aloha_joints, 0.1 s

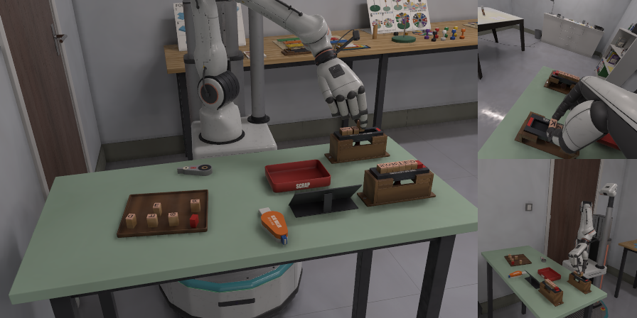R joints -53 -13 128 -45 37 75, 402 388 116, 0 34 -94, 100 1 0, 7, tips 22 45 176, 22 83 178, 9 64 89, -14 61 80, -31 60 73. Torso joints 352. Camera 1561 -75 610, -89 8 -45, 11 99 -5
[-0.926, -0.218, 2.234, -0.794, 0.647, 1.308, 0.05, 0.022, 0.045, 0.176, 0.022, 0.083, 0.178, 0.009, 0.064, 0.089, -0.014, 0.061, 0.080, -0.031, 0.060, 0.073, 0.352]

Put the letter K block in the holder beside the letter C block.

[-0.925, -0.215, 2.244, -0.805, 0.634, 1.329, 0.00, 0.023, 0.060, 0.172, 0.024, 0.069, 0.173, 0.009, 0.064, 0.089, -0.015, 0.061, 0.079, -0.031, 0.060, 0.072, 0.352]
